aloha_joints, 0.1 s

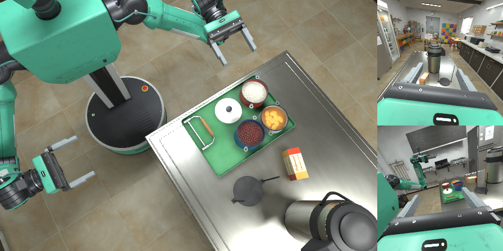R joints 40 35 -14 116 -64 68 -30, 504 -114 343, -1 100 -7, 100 1 -8, 110. L joints 24 49 32 140 -126 84 15, 482 432 432, 99 -5 -10, -6 -99 -10, 87. Torso joints 675. Base. Camera 770 101 1085, -25 14 -96, 49 87 0
[0.427, 0.861, 0.551, 2.444, -2.204, 1.459, 0.266, 0.79, 0.690, 0.606, -0.246, 2.033, -1.117, 1.188, -0.517, 1.00, 0.675, 0.000, 0.000, 0.000]

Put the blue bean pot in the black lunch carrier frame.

[0.365, 0.818, 0.487, 2.421, -2.259, 1.429, 0.244, 0.43, 0.690, 0.606, -0.246, 2.033, -1.117, 1.188, -0.517, 1.00, 0.675, 0.000, 0.000, 0.001]
